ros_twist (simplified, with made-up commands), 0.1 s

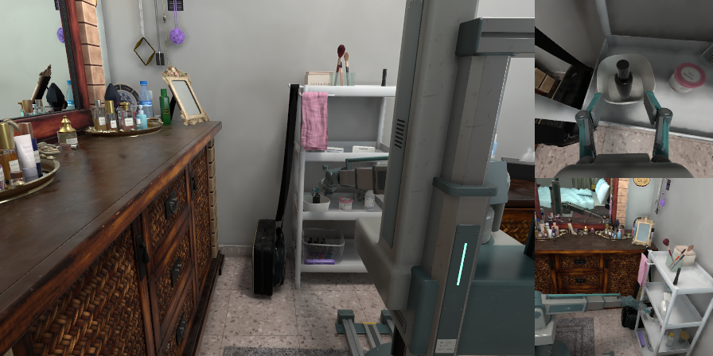R 883 196 127, 78 13 -62, 17 -99 0, 64. Base. Camera -697 461 675, 96 0 -28, 0 -100 1

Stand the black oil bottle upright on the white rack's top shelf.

twist: {linear: {x: 0.107, y: 0.018, z: -0.085}, angular: {x: 0.00, y: 0.00, z: 0.00}}
gripper: {position: 0.064}
cmd_vel: {linear: {x: 0.000, y: 0.000}, angular: {z: 0.00}}
